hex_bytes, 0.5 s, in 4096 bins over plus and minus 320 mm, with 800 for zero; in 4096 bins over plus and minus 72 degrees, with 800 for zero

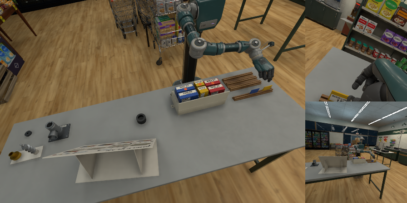R 624 686 661, 29 90 -33, 8 -36 -93, 5, tips 15 32 125, 16 61 125, 7 44 75, -10 40 66, -21 39 60. Base. Camera 1603, -9 78 62, 99 11 0

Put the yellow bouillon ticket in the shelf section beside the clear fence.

84181E845800800800F24800800800800800800800800800800800800800800800800800800
